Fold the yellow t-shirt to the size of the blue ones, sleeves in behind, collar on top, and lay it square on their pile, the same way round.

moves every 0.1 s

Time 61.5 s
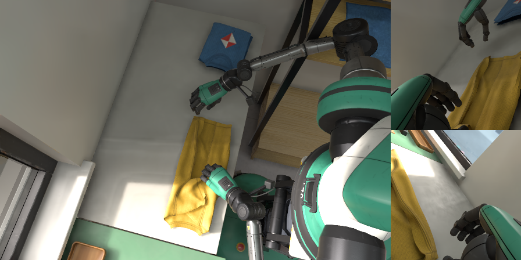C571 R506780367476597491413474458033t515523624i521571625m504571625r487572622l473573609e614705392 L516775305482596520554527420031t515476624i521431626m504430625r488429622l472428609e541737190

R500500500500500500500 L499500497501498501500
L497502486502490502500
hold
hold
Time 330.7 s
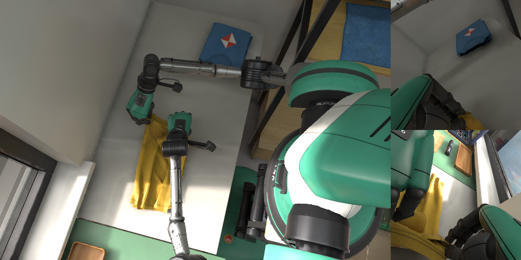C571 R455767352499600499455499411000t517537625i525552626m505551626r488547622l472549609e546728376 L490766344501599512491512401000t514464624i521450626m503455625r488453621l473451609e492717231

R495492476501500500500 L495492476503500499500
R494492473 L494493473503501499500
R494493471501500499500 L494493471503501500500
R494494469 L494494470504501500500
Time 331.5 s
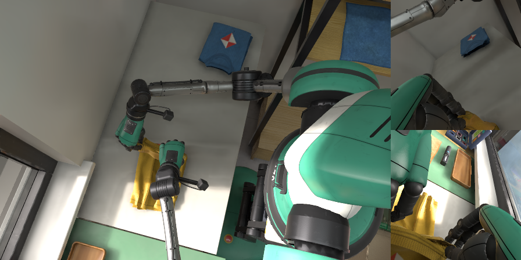C571 R449762327500600502454502411000t517537625i525552626m505551626r488547622l472549609e538728366 L484761320502597523489523403000t514464624i521449626m503455625r488453621l473451609e496714204

R493504471 L494504470503501499500
R493507470 L493507470503501500500
R494510470500501500500e491496491 L493511471504501500500
R494512471501501500500e491495492 L494513471504501499500
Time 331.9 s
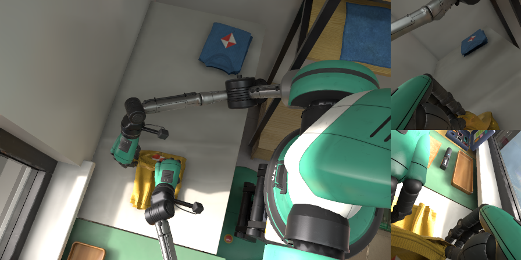C571 R446765314501600503453503412000t517537625i525552626m505551626r488547622l472549609e533727360 L481764307503596528488529405000t514464624i521449626m503455625r488453621l473451609e501712193

R494514473501501500500 L495514472503500499500
R495515474 L495515474503500499500
R496515477 L495516476503501499500
R496515480501501500500 L496516479503501500500
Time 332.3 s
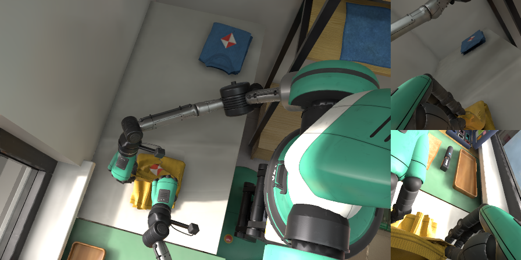C571 R444771303502600504453504412000t517537625i525552626m505551626r488547622l472549609e530727354 L479771296505594533488534407000t514464624i521449626m503455625r488453621l473451609e508712186

R497515481 L497515481503501500500
R497515483 L497515483
R497515485500500500500 L497515485502501500500
R498515487 L497516486503501500500
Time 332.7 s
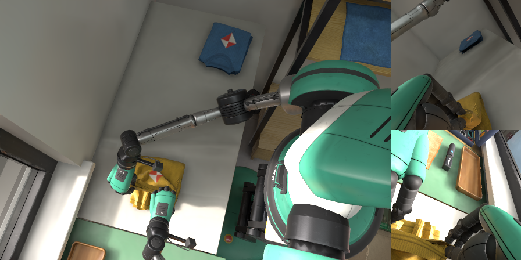C571 R442778295503600505452505412000t517537625i525552626m505551626r488547622l472549609e528726347 L477777288505593537487537408000t514464624i521449626m503455625r488453621l473451609e512714183

R498515487501500500500 L498516487503500499500
R498515488e495495490 L499516489502500499500
R498515490500501500500e494493494 L499516490502500500500i498521490
R499515491500501500500e494493496 L499515491502501500500
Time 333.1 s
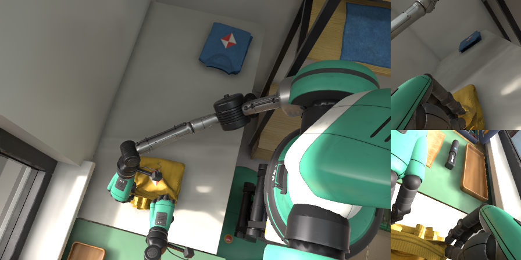C571 R441785290503600506452506413000t517537625i525552626m505551626r488547622l472549609e525724343 L476784283506591541487541410000t515463624i521449626m503455625r488453621l473451609e516717183

R499514493e494494496 L499514492502501500500
R499513494e495495493 L499514494
R499511495e496496493 L500512495501500500500
R499506497500500500500 L500507497
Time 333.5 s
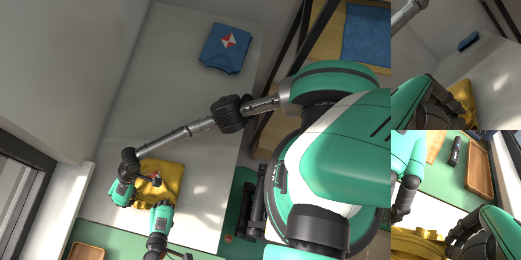C571 R441791287503600506452507413000t517537625i525552626m505551626r488547622l472549609e523721340 L476790280507590543486543411000t515463624i522449626m503455625r488453621l473451609e517720185

hold
hold
hold
R501500500
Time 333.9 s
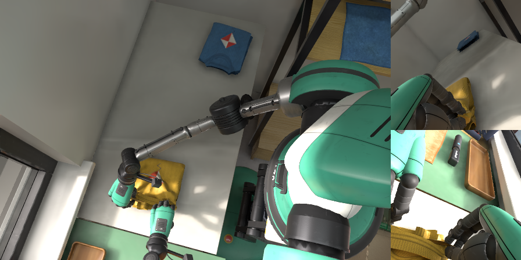C571 R441791287503600506452507413000t517537625i525552626m505551626r488547622l472549609e523721339 L476791280507590543486543411000t515463624i522449626m503455625r488453621l473451609e517720185

Rt502529487i495487494m499492495r499502500l500502501 Lt503474489i498518492m502504497r499498500l499498500
R500500499t500513494i496497497m499502498r499509501l498508501 L500500499t502488495i499505497m501495499r499490501l499493501
R500501499t499495499i499511500m499514500r500516501l499518501 Lt500505500i500488500m501480502r499479502l499482501
R499500498t499487500i499515500m500517500r500519501l500518500e497496502 L500501498t500513501i501484500m500478502r500484500l500480500
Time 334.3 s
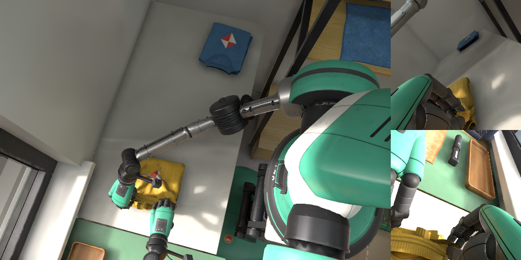C571 R441792287503600506452507413007t516537623i522558625m504559626r487559622l471562610e523721339 L476791280507590543486543411007t515464623i521442626m504442626r487438623l471439610e517720185

R499500498t499484501i499515500m500515500r501512499e496495502 L500501498t500515502i500485499m501483501r501492499l501487499
R499500499t499491501i499508500m500506500r500506499l501506499e497496501 L499500498t500509501i500492499m500494499r501495499l501494499
R500500497t500497500i500502500m500501500e498497499 L499500498t500502500i500498499
R500500497i500499500e498496499 L499500497i500501500
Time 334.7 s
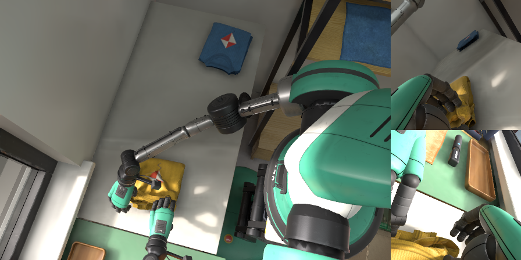C571 R440792286503600506452507413029t515525624i521569625m504569626r487568622l472571609e521719339 L475791279507590543486543411029t515475624i521431625m504431625r488431622l472429609e517720184

R499499497e497496498 L500500497
R499500497e497496498 L500500497
R499500496e498497498 L499500496
R499499496e498496497 L499499496
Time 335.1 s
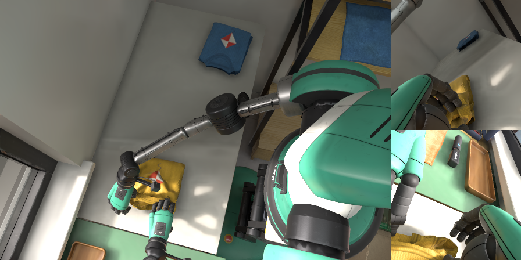C571 R440792284503600506452507413029t515525624i521568625m504569625r487569622l472571609e520718339 L475791277507590543486543411028t515475624i521432625m504431625r488431622l472429609e518720184

R499499495e497496496 L499499496
R499499495e497495495 L499499495
R499499494e497496495 L499499494
R498497493e497495494 L499498494
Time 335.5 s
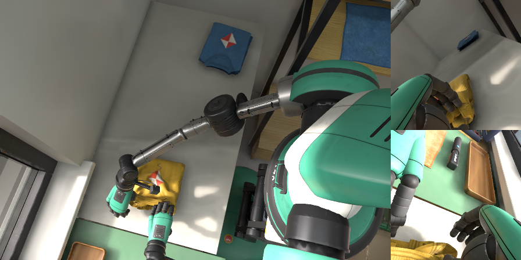C571 R439791282503600506452507413029t515525624i521568625m504569625r487569622l472571609e519716337 L475791275507590543486543411028t515475624i521432625m504431625r488431622l472429609e518719183

R498498493e497495493 L499498493
R498497493e497494493 L498497492
R498496493e497494493 L498497493
R498495493e498494494 L498496493
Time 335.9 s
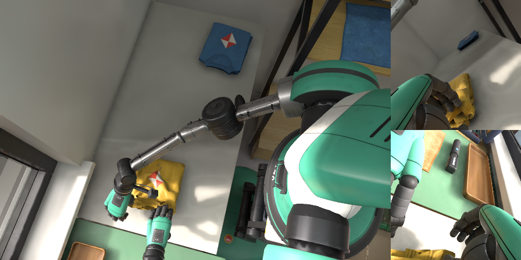C571 R438790279503600506452507413029t515525624i521568625m504569625r487569622l472571609e517713333 L474790272507590543486543411028t515475624i521432625m504431625r488431622l472429609e519718181

R499494494e498495496 L498494493
R499491493e497495499 L498492493
R498488493e496493502 L498490492
R498486494e495493504 L498488491
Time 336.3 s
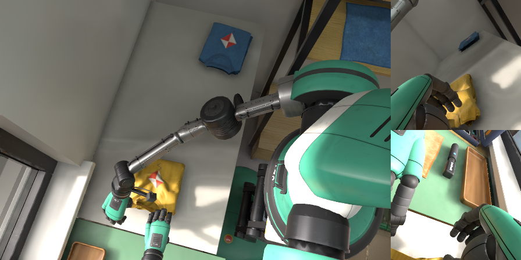C571 R438786276503600506452507413029t515525624i521568625m504569625r487569622l472571609e516711333 L473786268507590543486543411028t515475624i521432625m504431625r488431622l472429609e519716179

R498484494e495491505 L498486491
R499483494e495490505 L498485492
R499486496 L498488494
R499493498
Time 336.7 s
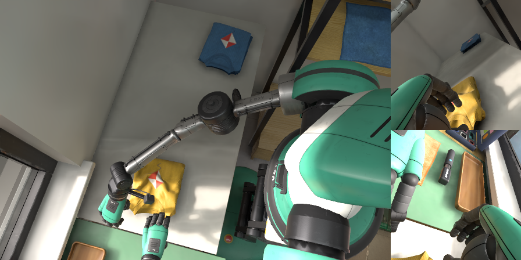C571 R437780274503600507452507413029t515525624i521568625m504569625r487569622l472571609e514707335 L472781265506590543486543411028t515475624i521432625m504431625r488431622l472429609e519712176

hold
hold
hold
hold
R501498503500504500500t500494500i500506500m500506500r500507500l500506500 L502497498
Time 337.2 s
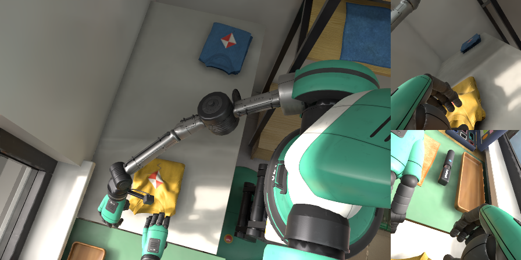C571 R437780274503600506451507413029t515525624i521568625m504569626r487569622l472571609e514707334 L472781265507590543486543411028t515475624i521432625m504431625r488431622l472429609e519712176

R501496505501508500500t500488500i500512500m500512500r500512500l500512500 L503495495499500500500
R502496506501509500500 L504495494498500500500
R503496506500510499500 L505494494498500500500
R502495507500512499500 L506494493498500500500
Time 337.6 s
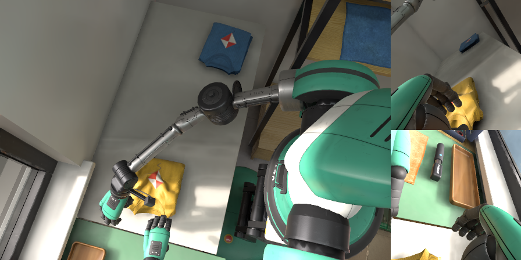C571 R438779277505600506439508421052t515514624i521580625m504580626r487580622l472583609e514707342 L474778262506591541486541410028t515475624i521432625m504431625r488431622l472429609e521708174

R502494507500512500500 L506494492498500500500
R503494508501513499500 L506493493498500500500
R503495509501514499500 L506493493498500500500
R503495509501514499500 L506493493497500500500
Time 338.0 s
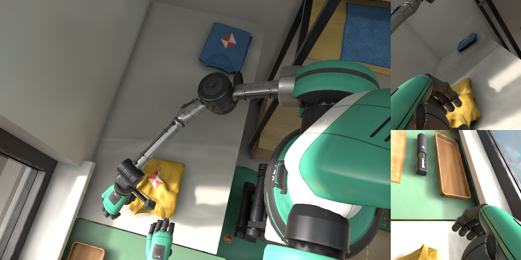C571 R439777280507600506424509436052t515513624i521580625m504580626r487580622l472583609e514705349 L476776259506592538486538409028t515475624i521432625m504431625r488431622l472429609e522704170

R504495510500514499500 L506493493497500501500
R504495510500515499500 L506493492497500501500
R504496510501516499500 L507493492498500500500
R504496510501516499500 L507493493498501500500
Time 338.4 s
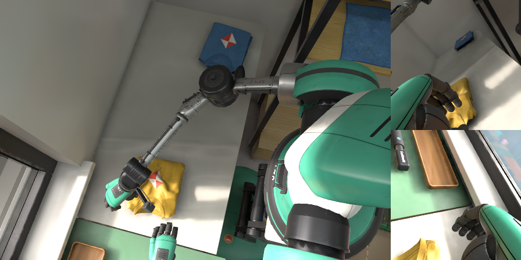C571 R441774285509600505411510455052t515513624i521580625m504580626r487580622l472583609e515705354 L479773255505594534486534407028t515475624i521432625m504431625r488431622l472429609e524698167

R505497510501516498500 L507493494497501500500
R505497511500516498500e501497508 L507494494497500500500
R505497511500516498500 L507494494497500500500
R505497511501515498500 L507495495497500501500
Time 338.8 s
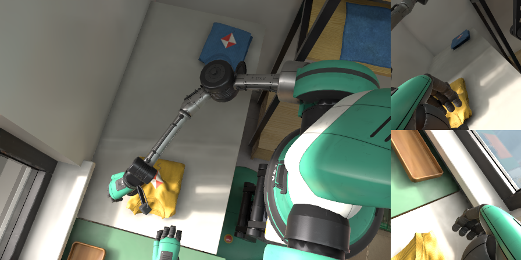C571 R443773289512599502403512478052t515513624i521580625m504580626r487580622l472583609e516704358 L482770252505596529485530406028t515475624i521432625m504431625r488431622l472429609e525693165

R506498511500515498500 L507495495496500501500
R506498511500515498500 L506495495496500500500
R506498511501515498500 L506495496496500500500
R506498510501515498500 L506496497496500501500
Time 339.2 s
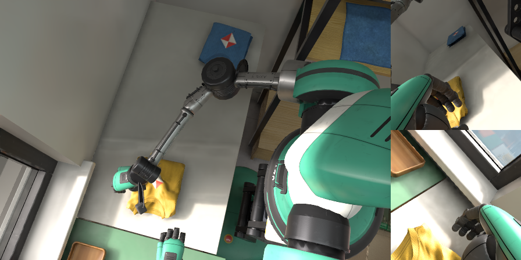C571 R446772294514599500401514501052t515513624i521580625m504580626r487580622l472583609e517705360 L485768250504597523485524404028t515475624i521432625m504431625r488431622l472429609e526688163

R505498510500514498500 L506496497496500501500
R505498510500513499500 L506496497496500500500
R505498510501512499500 L506496497496500500500
R506499509500511498500e500498503 L505497498497500500500
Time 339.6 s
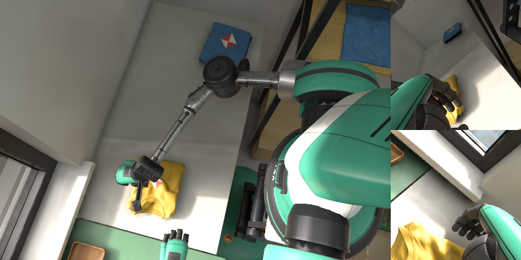C571 R448771298515599497403516521052t515513624i521580625m504580626r487580622l472583609e518705362 L487767249503598517485518403028t515475624i521432625m504431625r488431622l472429609e527684162

R505500508500511498500 L505498498497500500500
R504499507501510499500 L504498499497500500500
R504499505500508499500 L503498499498500501500
R502499504 L502499499
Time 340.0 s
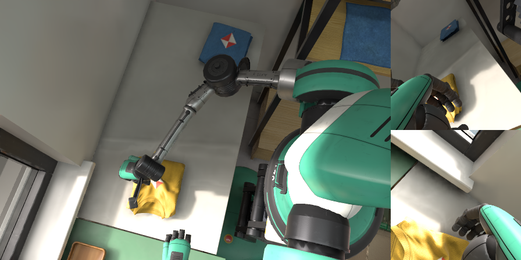C571 R450771301516599494407517534052t515513624i521580625m504580626r487580622l472583609e518705363 L488766248502599514485514402028t515475624i521432625m504431625r488431622l472429609e528682162

hold
R500500500501500500500
hold
hold
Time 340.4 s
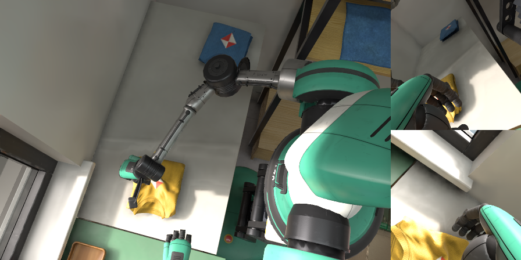C571 R450771301516599495407517534052t515513624i521580625m504580626r487580622l472583609e518705363 L489766248502599514485514402028t515475624i521432625m504431625r488431622l472429609e528682162

hold
R501499499499501500500
R502499496497504500500
R502498494494509500500e505512498
R502497492491513499500e509520496
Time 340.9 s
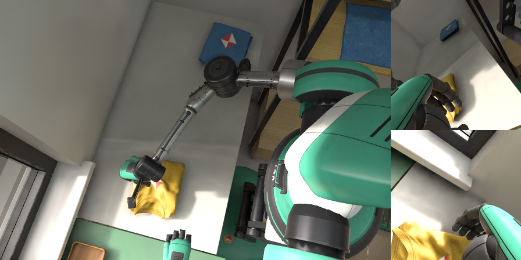C571 R450771299515598489410518539052t515513624i521580625m504580626r487580622l472583609e519708362 L489766248502599514485514402028t515475624i521432625m504431625r488431622l472429609e528682162

R503497493489518498500e513525495
R503497497487523498500e515527494
R503500505486527497500e519530493
R504503514487531495500e523532492
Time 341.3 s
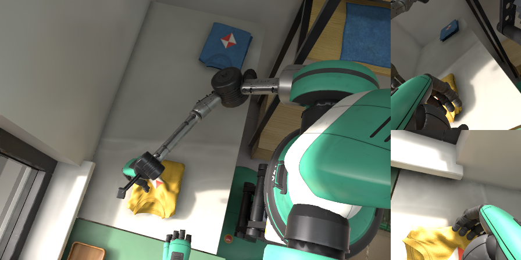C571 R451769297510593466428531562052t515513624i521580625m504580626r487580622l472583609e526719360 L489766248502599514485514402028t515475624i521432625m504431625r488431622l472429609e528682162

R506508523488534493500e526531491
R509514532489536492500e528530492
R513519538491536491500e529527492
R518523541494535490500e529524492
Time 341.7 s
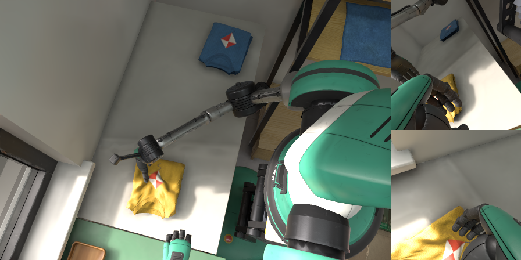C571 R455774309497585447472550582052t515513624i521580625m504580626r487580622l472583609e538732356 L489766248502599514485514402028t515475624i521432625m504431625r488431622l472429609e528682162

R521524541496532489500e527520493
R522524538497528490500e524516494
R521521531499522492500e520512495
R517515522500515494500e514508496
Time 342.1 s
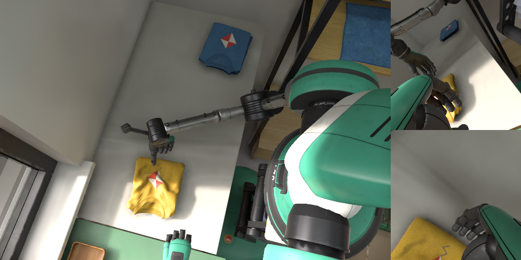C571 R463784326485583447516555582052t515513624i521580625m504580626r487580622l472583609e549740353 L489766248502599514485514402028t515475624i521432625m504431625r488431622l472429609e528682162

R510508513500509496500e507504497
hold
R500500500
hold
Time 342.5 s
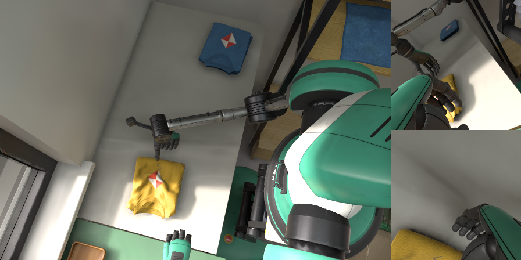C571 R466786329484584448524555580052t515513624i521580625m504580626r487580622l472583609e551741353 L489766248502599514485514402028t515475624i521432625m504431625r488431622l472429609e528682162

R500500500
hold
R500500499502499499500
R499501497504499499500e494497503
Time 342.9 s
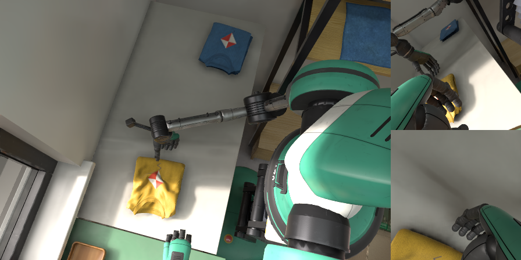C571 R466786329485585449524553581052t515513624i521580625m504580626r487580622l472583609e550741352 L489766248502599514485514402028t515475624i521432625m504431625r488431622l472429609e528682162

R499503495504499499500
R499504496505498499500e493496504
R499504495505498499500e491495504
R499505496505498498500e491495502
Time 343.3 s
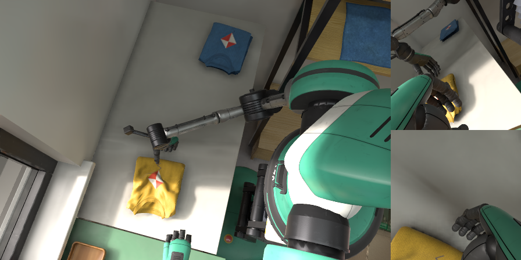C571 R465789327488589455523546586052t515513624i521580625m504580626r487580622l472583609e547739354 L489766248502599514485514402028t515475624i521432625m504431625r488431622l472429609e528682162

R499506496506498498500e491495499
R499507495506497498500e491495499
R499508495506497498500e491495499
R500508497506498499500e492495499
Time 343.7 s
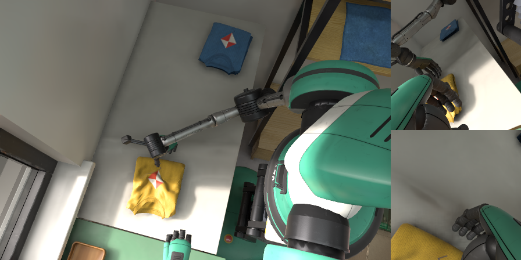C571 R465792325492593464521537590052t515513624i521580625m504580626r487580622l472583609e543737354 L489766248502599514485514402028t515475624i521432625m504431625r488431622l472429609e528682162

R500507497505498499500e493495499
R499507498505498499500e493495498
R500508498505498499500e494497497
R500506499504499499500
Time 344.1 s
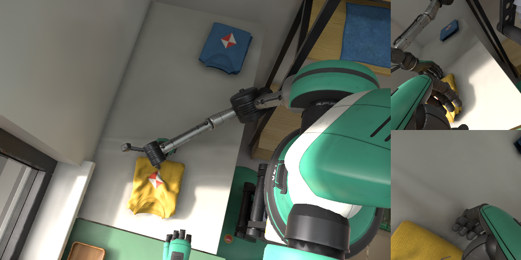C571 R465795325494595471518530594052t515513624i521580625m504580626r487580622l472583609e540735353 L489766248502599514485514402028t515475624i521432625m504431625r488431622l472429609e528682162

R500503500
R500501500
hold
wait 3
R500501499
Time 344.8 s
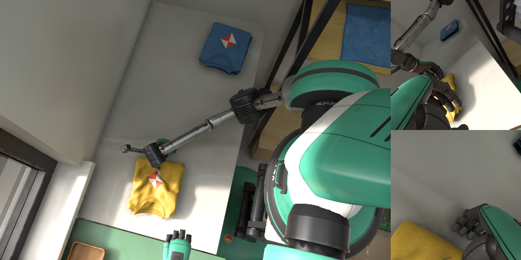C571 R465796325495596471519529594052t515513624i521580625m504580626r487580622l472583609e539735352 L489766248502599514485514402028t515475624i521432625m504431625r488431622l472429609e528682162

hold
R500501500
R500501500
hold
